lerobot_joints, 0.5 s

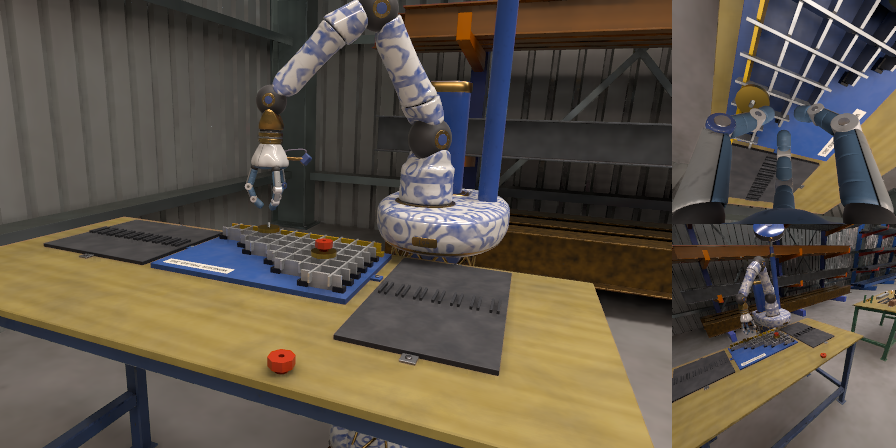R joints 41 24 -21 115 15 42 -63, 282 -350 981, 4 -1 -100, 99 -14 4, 27, tips 0 -21 146, 19 11 146, -19 11 146. Torso joints 590. Base. Camera 1283 234 1207, -90 -36 -23, -38 93 3
{"j1.pos": 41.3, "j2.pos": 23.8, "j3.pos": -20.5, "j4.pos": 115.1, "j5.pos": 14.9, "j6.pos": 41.9, "j7.pos": -63.0, "grip.pos": 19, "thumb_x.pos": 0.0, "thumb_y.pos": -21.2, "thumb_z.pos": 145.9, "index_x.pos": 18.8, "index_y.pos": 10.9, "index_z.pos": 145.6, "middle_x.pos": -19.0, "middle_y.pos": 10.9, "middle_z.pos": 145.7, "t1.pos": 589.8, "forward.pos": 0.0, "left.pos": 0.0, "turn_left.pos": 0.0}

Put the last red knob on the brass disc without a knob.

{"j1.pos": 31.5, "j2.pos": 25.1, "j3.pos": -12.1, "j4.pos": 113.1, "j5.pos": 16.0, "j6.pos": 37.2, "j7.pos": -61.2, "grip.pos": 8, "thumb_x.pos": 0.0, "thumb_y.pos": -16.8, "thumb_z.pos": 145.3, "index_x.pos": 13.9, "index_y.pos": 7.9, "index_z.pos": 144.9, "middle_x.pos": -14.1, "middle_y.pos": 8.2, "middle_z.pos": 144.9, "t1.pos": 589.8, "forward.pos": -0.1, "left.pos": -0.2, "turn_left.pos": 0.0}
